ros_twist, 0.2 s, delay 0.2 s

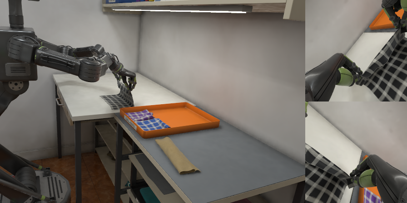R 596 -122 917, 21 -1 -98, 98 5 21, 0, tips 15 39 126, 25 48 125, 3 47 125, -10 43 56, -22 42 51. L 598 100 923, 20 0 -98, -92 34 -19, 0, tips 15 -41 125, 26 -49 125, 4 -50 126, -11 -43 56, -22 -42 51. Base. Camera 68 -1512 1318, 42 86 -30, 91 -42 7

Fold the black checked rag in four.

right_twist: {linear: {x: -0.093, y: -0.004, z: -0.060}, angular: {x: 0.00, y: 0.27, z: 0.00}}
right_gripper: {position: 0.000}
right_thumb: {thumb_x: 0.000, thumb_y: 0.000, thumb_z: 0.000}
right_index: {index_x: 0.000, index_y: 0.000, index_z: 0.000}
right_middle: {middle_x: 0.000, middle_y: 0.000, middle_z: 0.000}
right_ring: {ring_x: 0.000, ring_y: 0.000, ring_z: 0.000}
right_little: {little_x: 0.000, little_y: 0.000, little_z: 0.000}
left_twist: {linear: {x: -0.099, y: -0.005, z: -0.065}, angular: {x: 0.01, y: 0.28, z: 0.00}}
left_gripper: {position: 0.000}
left_thumb: {thumb_x: 0.000, thumb_y: 0.000, thumb_z: 0.000}
left_index: {index_x: 0.000, index_y: 0.000, index_z: 0.000}
left_middle: {middle_x: 0.000, middle_y: 0.000, middle_z: 0.000}
left_ring: {ring_x: 0.000, ring_y: 0.000, ring_z: 0.000}
left_little: {little_x: 0.000, little_y: 0.000, little_z: 0.000}
cmd_vel: {linear: {x: 0.000, y: 0.000}, angular: {z: 0.00}}
